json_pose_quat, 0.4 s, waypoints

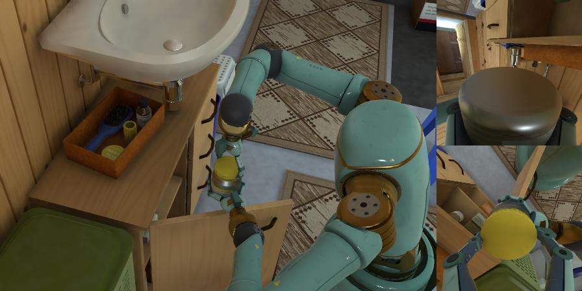R 402 28 367, 0 0 -100, -80 60 0, 55, tips 0 -34 96, 0 32 96. L 416 12 303, 56 -83 0, 83 56 1, 47, tips 0 30 95, 0 -28 95. Camera 283 780 1214, 13 -68 -72, -96 -26 7
{"right": {"position": [0.402, 0.028, 0.367], "rotation": [0.000, 0.448, -0.894, 0.001], "gripper": 0.055, "thumb": [0.000, -0.034, 0.096], "index": [0.000, 0.032, 0.096]}, "left": {"position": [0.416, 0.012, 0.303], "rotation": [0.625, 0.335, 0.622, -0.332], "gripper": 0.047, "thumb": [0.000, 0.030, 0.095], "index": [0.000, -0.028, 0.095]}}

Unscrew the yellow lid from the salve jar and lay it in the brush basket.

{"right": {"position": [0.403, 0.024, 0.368], "rotation": [0.003, 0.782, -0.623, 0.003], "gripper": 0.040, "thumb": [0.000, 0.008, 0.079], "index": [0.000, -0.021, 0.058]}, "left": {"position": [0.416, 0.013, 0.303], "rotation": [0.623, 0.335, 0.623, -0.333], "gripper": 0.032, "thumb": [0.000, -0.005, 0.083], "index": [0.000, 0.021, 0.061]}}
